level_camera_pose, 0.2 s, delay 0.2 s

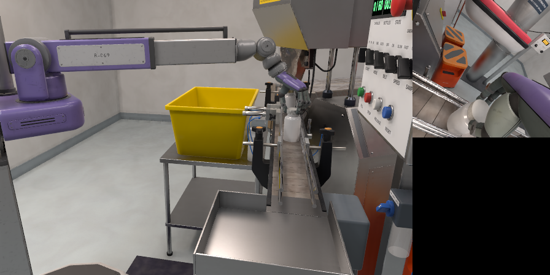R 301 265 1105, 0 100 0, 94 0 -35, 34, tips 15 22 121, 21 70 123, 3 71 122, -12 65 119, -28 67 107. Camera 373, 0 31 95, 100 0 0
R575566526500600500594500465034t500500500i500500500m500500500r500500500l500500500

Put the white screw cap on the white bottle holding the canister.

R575568525500600500543500410019t505538484i499477494m501487496r500501500l500501500
